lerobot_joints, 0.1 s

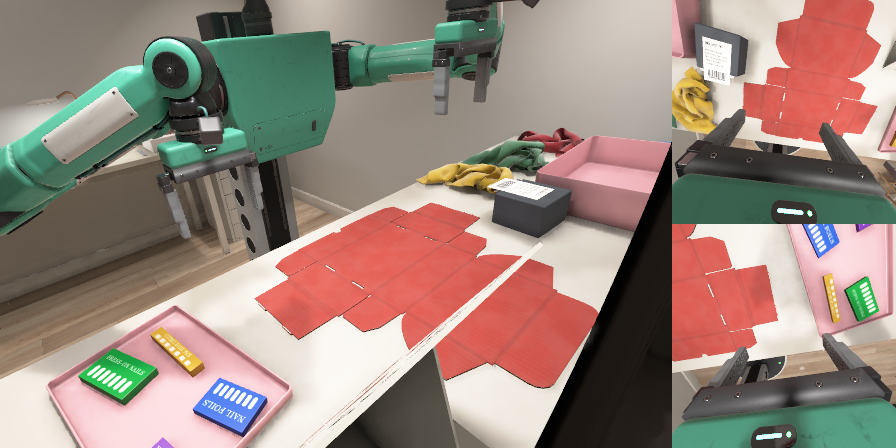R joints 56 64 -39 123 -92 114 -128, 460 -351 966, 0 0 -100, 0 -100 0, 110. L joints 90 19 -65 86 88 -115 67, 608 57 1077, 0 0 -100, 0 -100 0, 110. Torso joints 558. Base. Camera 952 -511 1184, -70 54 -46, 64 76 -9
{"right_j1.pos": 56.2, "right_j2.pos": 64.0, "right_j3.pos": -39.2, "right_j4.pos": 123.1, "right_j5.pos": -91.6, "right_j6.pos": 114.0, "right_j7.pos": -127.6, "right_grip.pos": 100, "left_j1.pos": 90.4, "left_j2.pos": 18.7, "left_j3.pos": -64.8, "left_j4.pos": 86.1, "left_j5.pos": 88.4, "left_j6.pos": -115.4, "left_j7.pos": 67.2, "left_grip.pos": 100, "t1.pos": 557.9, "forward.pos": 0.0, "left.pos": 0.0, "turn_left.pos": 0.0}

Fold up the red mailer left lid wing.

{"right_j1.pos": 56.4, "right_j2.pos": 63.8, "right_j3.pos": -39.3, "right_j4.pos": 123.2, "right_j5.pos": -91.6, "right_j6.pos": 114.2, "right_j7.pos": -127.4, "right_grip.pos": 100, "left_j1.pos": 90.4, "left_j2.pos": 18.9, "left_j3.pos": -64.7, "left_j4.pos": 86.2, "left_j5.pos": 88.5, "left_j6.pos": -115.3, "left_j7.pos": 67.1, "left_grip.pos": 100, "t1.pos": 557.9, "forward.pos": 2.3, "left.pos": -38.5, "turn_left.pos": 0.6}
